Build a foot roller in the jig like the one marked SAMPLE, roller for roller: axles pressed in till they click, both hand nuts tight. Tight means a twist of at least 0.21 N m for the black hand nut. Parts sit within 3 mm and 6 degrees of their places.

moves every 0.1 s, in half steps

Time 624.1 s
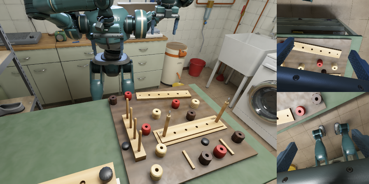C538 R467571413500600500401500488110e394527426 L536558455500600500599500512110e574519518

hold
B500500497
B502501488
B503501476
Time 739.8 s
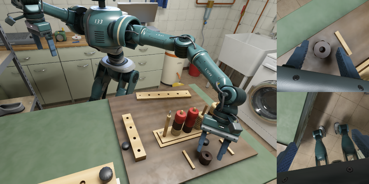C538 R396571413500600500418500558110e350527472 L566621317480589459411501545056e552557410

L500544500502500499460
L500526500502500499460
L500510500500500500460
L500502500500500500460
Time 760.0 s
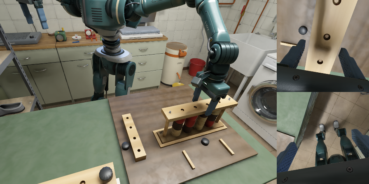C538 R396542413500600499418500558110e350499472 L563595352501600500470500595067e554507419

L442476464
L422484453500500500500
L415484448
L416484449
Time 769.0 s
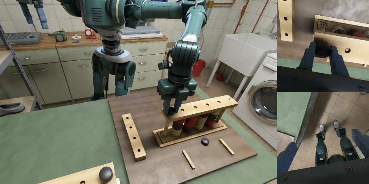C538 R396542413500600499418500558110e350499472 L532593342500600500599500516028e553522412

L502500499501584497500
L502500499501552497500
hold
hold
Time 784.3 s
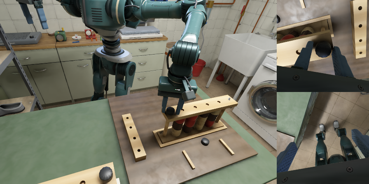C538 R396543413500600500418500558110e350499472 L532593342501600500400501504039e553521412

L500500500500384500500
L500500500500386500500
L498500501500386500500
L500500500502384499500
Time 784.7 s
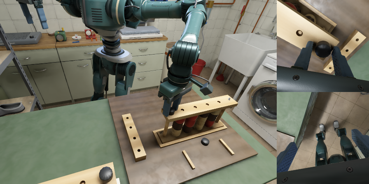C538 R396542413500600499418500558110e350499472 L531593342501600500429501430039e553521412

L500500500502386499500
L500502500500384500500
L499500498499384498500
L500498500500386500500
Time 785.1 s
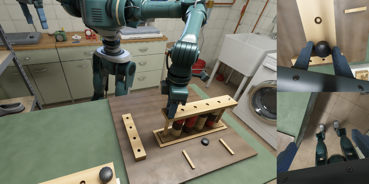C538 R396542413500600499418500558110e350499472 L531593342501600501504500400039e553520411

L500500500500386500500e501504497
L500500500500386500500
L500500500500398500500
L501502502500418500485
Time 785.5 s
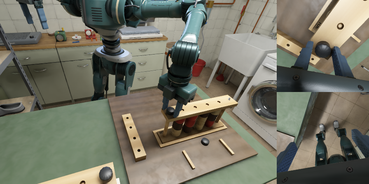C538 R396543413500600500418500558110e350498472 L532593342501600500572500430039e553520411

L500500500500464500500
L500502500500516500500
L500502500500564500500
L500502500500596500500
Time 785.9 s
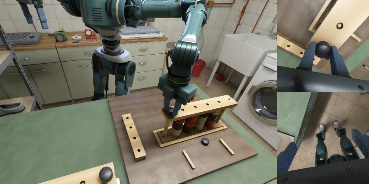C538 R396542413500600500418500558110e350498472 L532593342501600500557500418029e553520411

L500500500500612500494
L500500500500616500500
L500500500500616500500
L500500500500614500500
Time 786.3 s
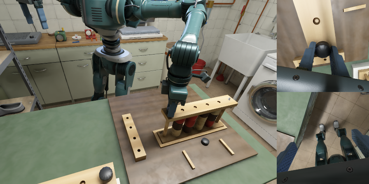C538 R396542413500600500418500558110e350498472 L532593342501600500479501402029e553521411

L500500500500614500500
L500500500500616500500
L500500500500616500500
L500500500500614500500
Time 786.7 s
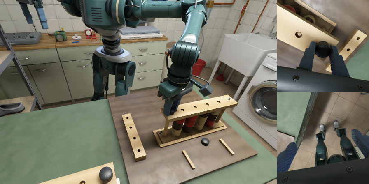C538 R396542413500600500418500558110e350498472 L532593342501600500414501450029e553521411

L500500500500614500500
L500500500500616500500
L500500500500614500500
L500500500500616500500
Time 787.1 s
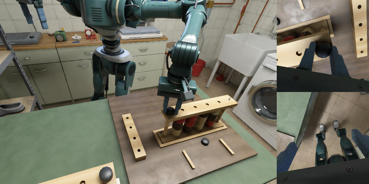C538 R396542413500600500418500558110e350498472 L532594342501600500404501529029e553521411

L500500500500616500500
L500500500500616500500
L500500500500616500500
L500500500500616500500
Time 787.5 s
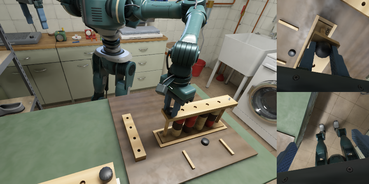C538 R396542413500600500418500558110e350498472 L531594342501600500456500590029e553521412

L500500500500616500500
L500500500500616500500
L500500500500616500500
L500500500500614500500
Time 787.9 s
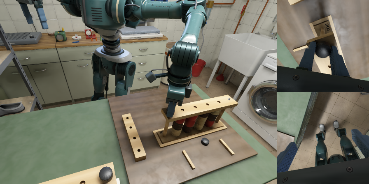C538 R396542413500600500418500558110e350498472 L531594342501600500537499593029e553522412

L500500500500616500500
L500500500500614500500
L500500500500614500500
L500500500500612500500
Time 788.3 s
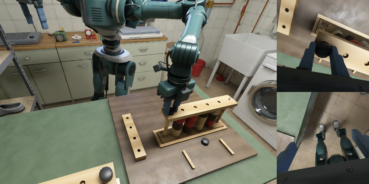C538 R396542413500600500418500558110e350498472 L531594342501600500593499537029e553522412

L500500500500604500500
L500500500500586500500
L500500500500552500500
hold
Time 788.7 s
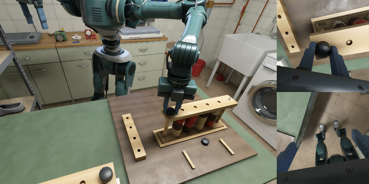C538 R396542413500600500418500558110e350498472 L532594342501600500599499487029e553522412

hold
hold
L500500500500484500510
L500500500500466500500
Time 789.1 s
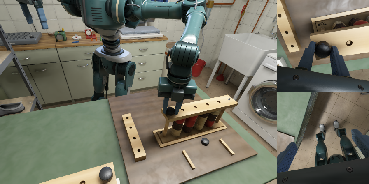C538 R396542413500600500418500558110e350498472 L531594342501600500600499494035e553522412

L500500500500432500500
L500500500500404500500e502504503
L500498500500388500500
L500500500500386500500
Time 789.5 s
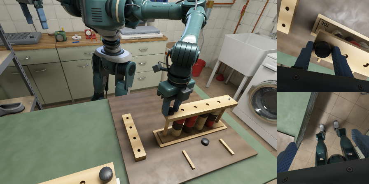C538 R396542413500600500418500558110e350499472 L531593342501600500582499558039e553523412

L500500500500386500500
L500500500500384500500
L500500500500384500500
L500500500500384500500
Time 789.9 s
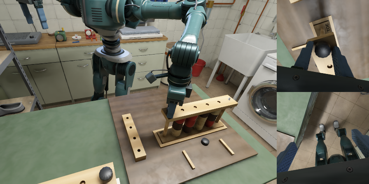C538 R396542413500600499418500558110e350499472 L532594342501600501512499599039e553522412

L500500500500386500500
L500500500500386500500
L500500500500386500500
L500500500500384500500
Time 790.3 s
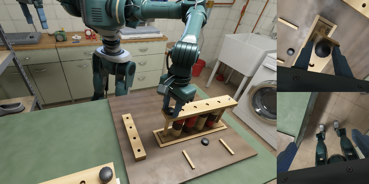C538 R396542413500600500418500558110e350499472 L532594342501600501435500576039e553522412

L500500500500384500500
L500500500500386500500
L500500500500386500500
L499500498500386500500e501504502
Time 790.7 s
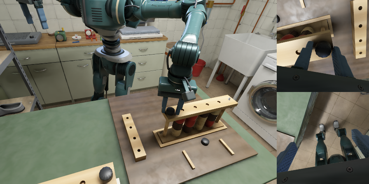C538 R396542413500600500418500558110e350499472 L532594342501600501400501505039e553521412

L499500498499386498500
L500500500500384500500
L501500502500384500500
L500500500500384500500
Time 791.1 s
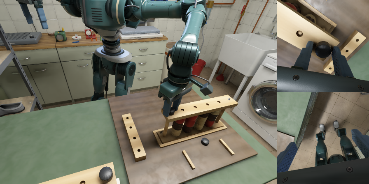C538 R396542413500600499418500558110e350499472 L532594342501600500429501429039e553521412

L499500498500386500500
L500500500502386499500
L500500500502384499500
L500500500500386500500
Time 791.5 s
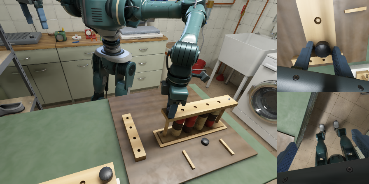C538 R396542413500600500418500558110e350499472 L532593342501600501504501400039e553521411

L500500500500384500500
L501500502500388500500e502500503
L500500500500398500500
L500500500500416500485
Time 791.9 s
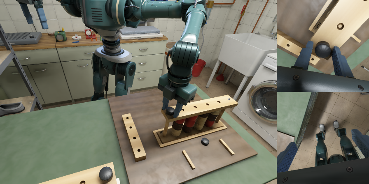C538 R396542413500600500418500558110e350499472 L532594342501600501572500430039e553521411

L500502500500464500500
L500502500500516500500
L500502500500564500500
L500502500500596500500
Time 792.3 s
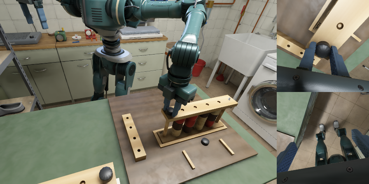C538 R396542413500600499418500558110e350499472 L532594342501600501557500418028e553521411

L500502500500612500500
L500502500500614500500
L500502500500614500500
L500502500500614500500
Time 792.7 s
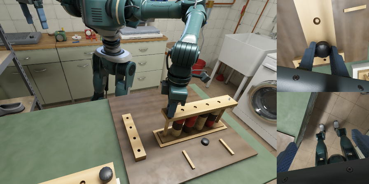C538 R396542413500600499418500558110e350499472 L532594342501600501479501402028e553521411

L500502500500614500500
L500502500500614500500
L500500500500612500500
L500500500500614500500
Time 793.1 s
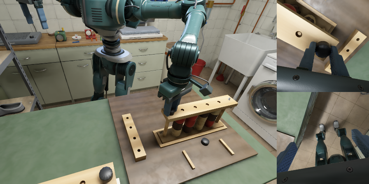C538 R396542413500600500418500558110e350499472 L532594342501600500415501448028e553521411

L500500500500616500500
L500500500500614500500
L500500500500614500500
L500500500500614500500
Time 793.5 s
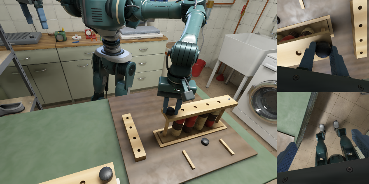C538 R396542413500600500418500558110e350499472 L532594342501600500404501526028e553521412

L500500500500614500500
L500500500500614500500
L500500500500616500500
L500500500500616500500
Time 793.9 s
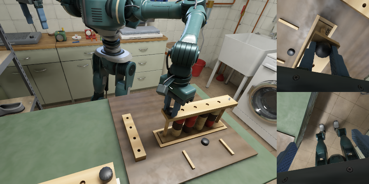C538 R396542413500600500418500558110e350499472 L531594342501600500453500588028e553522412

L500500500500614500500
L500500500500614500500
L500500500500616500500
L500500500500616500500
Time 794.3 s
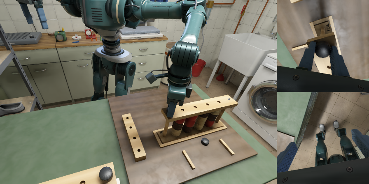C538 R396542413500600500418500558110e350499472 L532594342501600500532500595029e553522412

L500500500500616500500
L500500500500616500500
L500500500500618500500
L500500500500614500500
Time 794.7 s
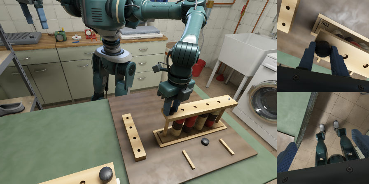C538 R396542413500600500418500558110e350499472 L532594342500600500591499542029e553522412

L500500500500606500500
L500500500500588500500
L500500500500554500500
hold
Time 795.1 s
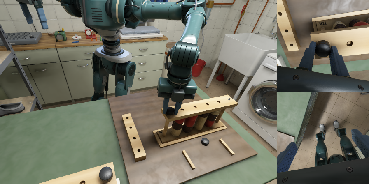C538 R396542413500600500418500558110e350499472 L531594342501600501600499493029e553523412

L502500499500506500500
hold
hold
L503498501500502500519
L501494502
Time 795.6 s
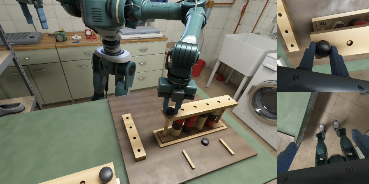C538 R396542413500600500418500558110e350499472 L531594342500600501600500492029e553523412

L500480500
L500464500
L500456500
L500460500
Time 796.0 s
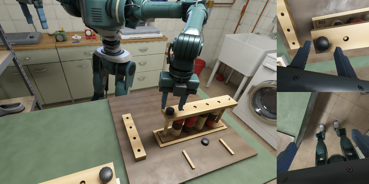C538 R396542413500600500418500558110e350499472 L532587342501600501600499492047e554521412

L500476500
L500490500
hold
hold
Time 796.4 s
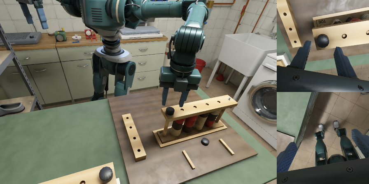C538 R396542413500600500418500558110e350499472 L531584342500600501600500491047e554520413

hold
B498505499
B496513497
B493522494
B491527493
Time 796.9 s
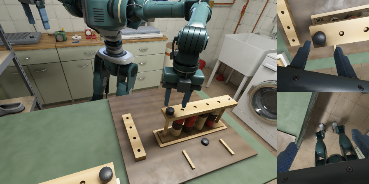C538 R400542412500600499419500558110e354499471 L534584340501600501600499491047e558520410

B490529493
B492526493
B494520494
B497510497
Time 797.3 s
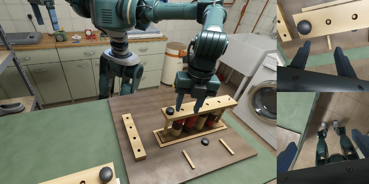C538 R409542410500600500420500560110e365499470 L543584334500600501599500489047e566520405

hold
hold
hold
hold
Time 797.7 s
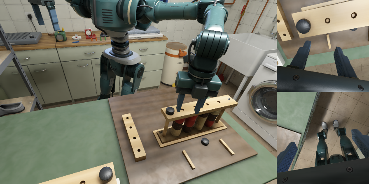C538 R409542410500600499420500560110e365499470 L542584334501600501599500489047e567520405

hold
hold
hold
L503504498500488500500
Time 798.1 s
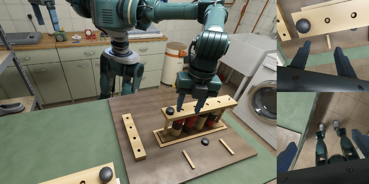C538 R409542410500600499420500560110e365499470 L543584334501600501599500489047e567520405

L509508495500474500500
L514516492498454501500
L519520489497440499500
L523522487497432499500
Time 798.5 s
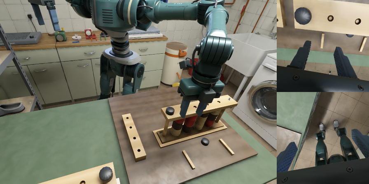C538 R409542410500600499420500560110e365499470 L546588332501600500597499525047e567521404

L524524486497428499500
L524524486497426499500
L524524486496426498500
L524522486498428497500
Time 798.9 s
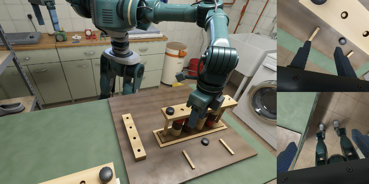C538 R409542410500600499420500560110e365499470 L551593330503600498572499570047e566523403

L524522486498426497500
L524524486499424498500
L525524488498426497500
L525524490498426497500
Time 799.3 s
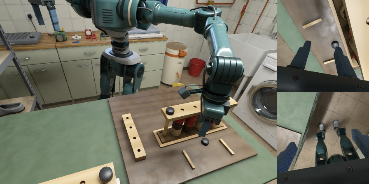C538 R409542410500600499420500560110e365499470 L556597327506600499526499597047e565528401

L524524493498426497500
L524522498499426498500
L524522502501426497500
L523522508501426497500
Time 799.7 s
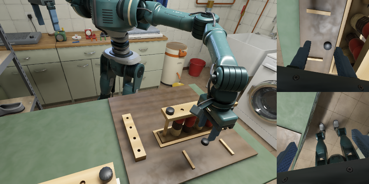C538 R409542410500600499420500560110e365499470 L561602327507600502472500596047e564533400

L521524513501428497500
L523524517502426496500
L522524518502426496500
L522524518502426496500
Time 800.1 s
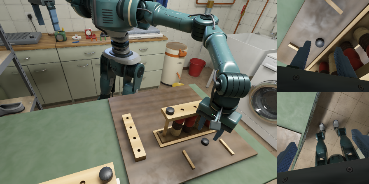C538 R409542410500600499420500560110e365499470 L566607331508599507428500569047e564534399

L522522518502426499500
L519522517502424499500
L519524517502426499500
L519524517504426500500
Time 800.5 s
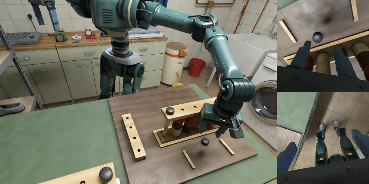C538 R409542410500600499420500560110e365499470 L570612334503599511402501522047e564535400

L521524516504426500500
L518526515503430501500
L517528513502438499500
L512532509502458499500
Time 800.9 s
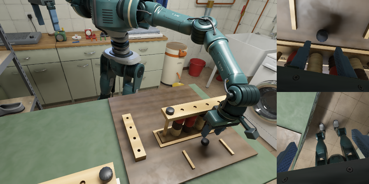C538 R409542410500600499420500560110e365499470 L574617337498599514403501475047e564537400

L505536504500480500500
L501526502500494500500
hold
hold
hold
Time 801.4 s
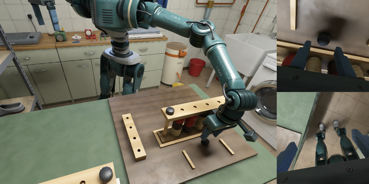C538 R409542410500600499420500560110e365499470 L574622338497599514405501470047e563540399

L498520501
L498540501
L499550503
L500542500500500500460
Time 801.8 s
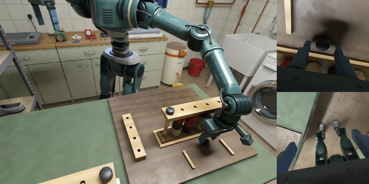C538 R409542410500600500420500560110e365499470 L574628338497599514405501470047e562545399

L500528500499500498460
L500512500499500498460
L503504501500500500467
hold
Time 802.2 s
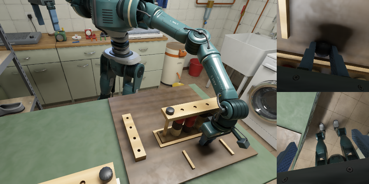C538 R409542410500600499420500560110e365499470 L574632338497599513405501470028e560548398

L500502500
hold
hold
L500482500
